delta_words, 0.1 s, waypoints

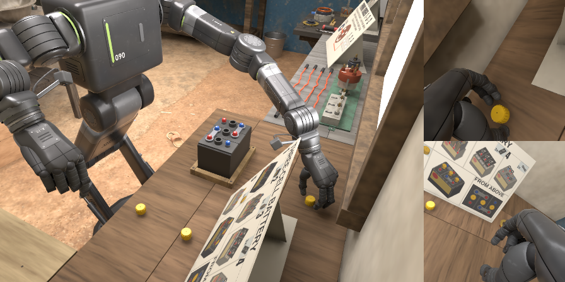R -258 434 422, 0 100 0, 81 0 -58, 20, tips 15 22 124, 15 72 126, 6 44 74, -10 41 66, -21 39 59. L 287 643 589, 0 100 0, -53 0 85, 40, tips 15 -20 124, 24 -74 125, 6 -74 125, -10 -41 66, -21 -39 60. Base. Camera 671, 1 61 80, 100 -2 0

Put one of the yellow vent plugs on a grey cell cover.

R left 1 ccw 1 close 1t500500500i500499500m500500500r500500499l500500500 L right 0 tipaway 0 close 6t500495500i500504500m500505500r500500500l500499500 B500500500
